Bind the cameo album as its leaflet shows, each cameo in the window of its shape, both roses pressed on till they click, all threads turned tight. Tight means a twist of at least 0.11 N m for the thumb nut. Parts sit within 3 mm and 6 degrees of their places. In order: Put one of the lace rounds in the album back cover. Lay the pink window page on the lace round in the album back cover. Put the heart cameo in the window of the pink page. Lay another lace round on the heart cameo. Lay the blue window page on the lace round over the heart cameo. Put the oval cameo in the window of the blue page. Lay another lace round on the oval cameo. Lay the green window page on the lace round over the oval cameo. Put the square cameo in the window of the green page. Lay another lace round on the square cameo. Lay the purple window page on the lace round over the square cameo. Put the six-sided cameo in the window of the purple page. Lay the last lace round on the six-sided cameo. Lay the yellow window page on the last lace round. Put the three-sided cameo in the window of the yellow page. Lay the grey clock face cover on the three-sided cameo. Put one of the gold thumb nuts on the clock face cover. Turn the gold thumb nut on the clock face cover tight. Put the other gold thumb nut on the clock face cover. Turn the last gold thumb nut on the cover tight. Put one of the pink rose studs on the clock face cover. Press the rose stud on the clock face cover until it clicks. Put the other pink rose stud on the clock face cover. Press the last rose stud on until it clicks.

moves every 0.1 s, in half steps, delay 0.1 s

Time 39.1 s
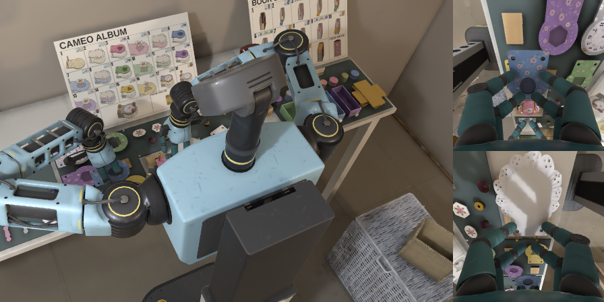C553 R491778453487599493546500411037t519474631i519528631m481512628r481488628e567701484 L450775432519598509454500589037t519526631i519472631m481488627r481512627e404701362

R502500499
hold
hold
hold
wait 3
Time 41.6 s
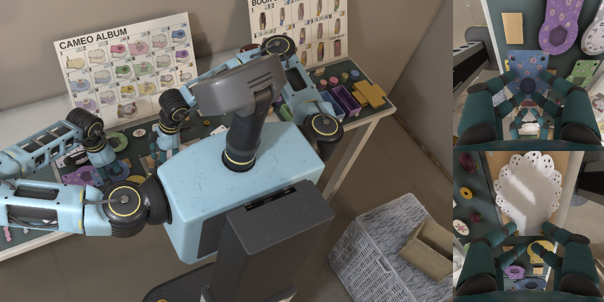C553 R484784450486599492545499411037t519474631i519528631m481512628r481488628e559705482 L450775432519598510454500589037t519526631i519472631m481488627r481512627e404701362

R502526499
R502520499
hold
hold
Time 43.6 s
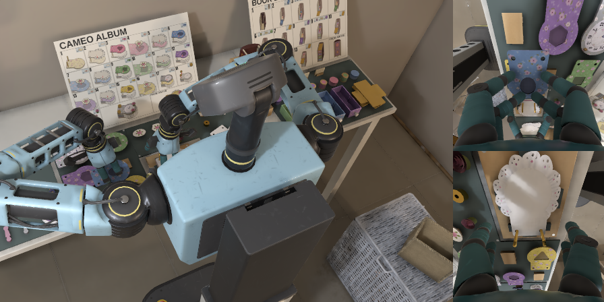C553 R484789450486599492545499411112t519435631i519565631m481565632r481435632e558708482 L450775432519598510454500589037t519526631i519472631m481488627r481512627e404701362

R504456507503500501500t500511499i500489499m500490499r500510499 L511498504
R507436519503500496500t500511500i500489500m500490500r500511500 L525498510
R512432543504500491500t500512495i500488497m500488498r500512498 L549498522
R521444574508498485500t500512490i500488492m500488494r500512494 L576500536
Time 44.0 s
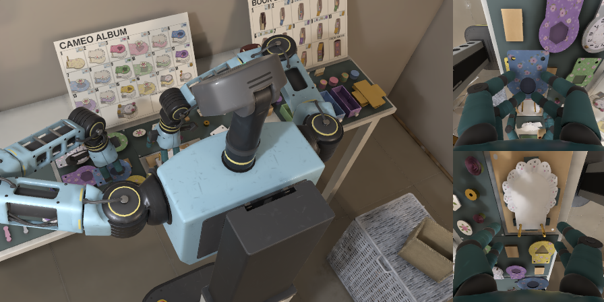C553 R484781452486599493545500411083t519451631i519550631m481551631r481449631e560705482 L452775433519598510454500589037t519526631i519472631m481488627r481512627e404701363

R528462600512498479500t500517483i500486486m500487488r500513487 L598500549
R532478618512498474500t500515485i500484484m500484483r500516483 L616498558
R532488623513500473500t500511489i500487487m500486486r500513486 L628498564e547492640
R533492624513500473500t500507494i500490490m500490489r500510489e489484496 L631498566e560494638
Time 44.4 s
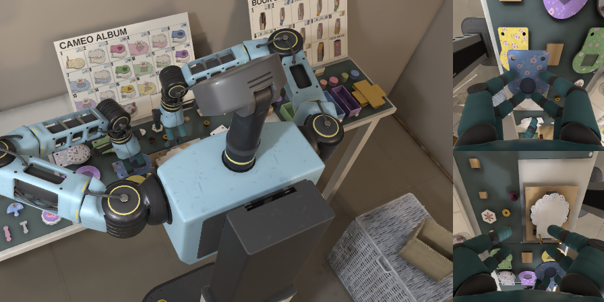C553 R489775468498600499546500411044t519471614i519532617m481533618r481467618e563700483 L468775441518598509454500589037t519526631i519472631m481488627r481512627e407700380

R533498624515500472500t500502497i500494494m500493493r500507493 L627498562e571496630
R532506623515500472500t500502498i500498497m500498497r500502497 L620496557
R528524609514500475500i500498498m500498498r500502498 L601498546
R522544585513498480500t500502499i500498499m500498499r500502499 L579498537
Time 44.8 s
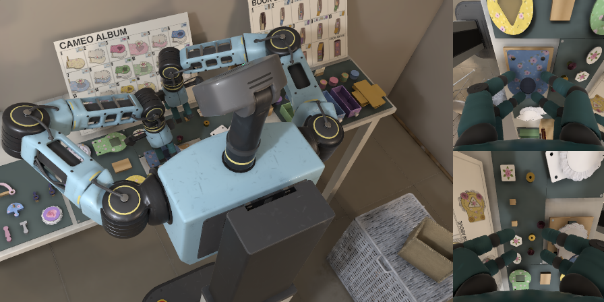C553 R494775489513599506546499411033t519476609i519525609m481525610r481475610e561699482 L488775452518598509455500589037t519526631i519472631m481488627r481512627e417699402

R514554555t500501500i500499499 L550498524
R508552530i500499500m500499500r500501500 L526498512
R504538512504500498500
R503522501
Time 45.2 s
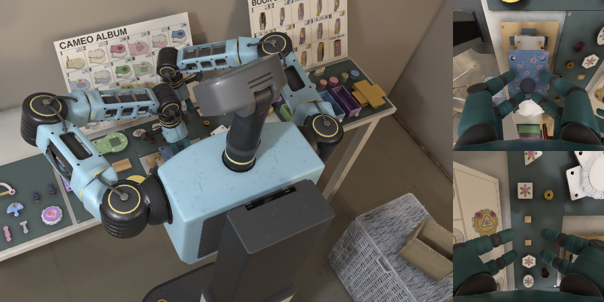C553 R496784499520598510546499411030t519477609i519523609m481523609r481477609e557703481 L496775456518598509454500589037t519526631i519472631m481488627r481512627e424700411

hold
hold
Ri500501500
hold
hold
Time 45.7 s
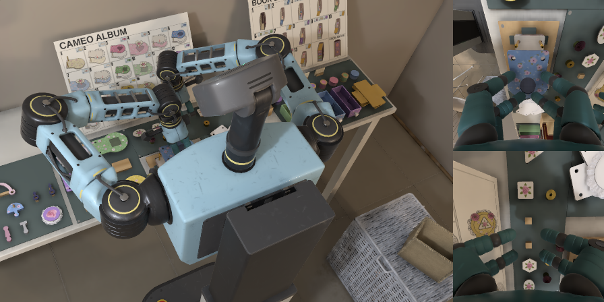C553 R497786499520597510546500411031t519477609i519524609m481523609r481477609e556704481 L496775456519598510454500589037t519526631i519472631m481488627r481512627e425700411

hold
R499498498
L499500498
hold
hold
R501498497
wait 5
L496506496
L490514494
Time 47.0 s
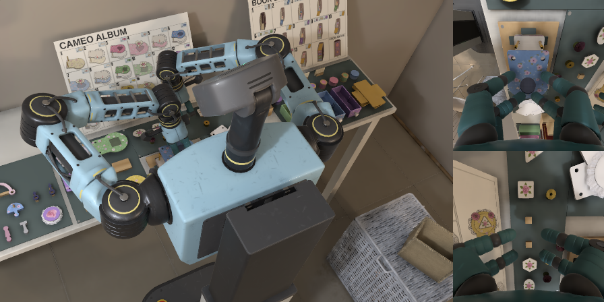C553 R496785499520597510546500411031t519477609i519524609m481523609r481477609e556704481 L496775456519598510454500589037t519526631i519472631m481488627r481512627e424700410

L489522492
L490524494499500498500
L494522496
L496516497
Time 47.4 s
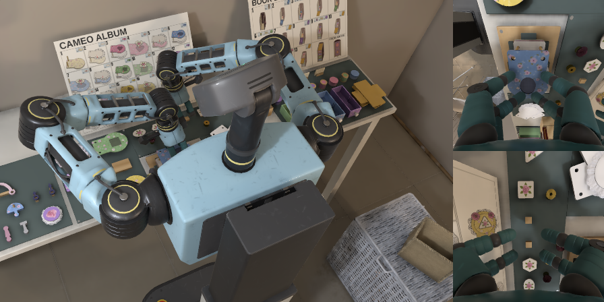C553 R496785499520597510546500411031t519477609i519524609m481523609r481477609e556704481 L494779455519598509455501589037t519526631i519472631m481488627r481512627e423702410

L499510498
hold
hold
hold
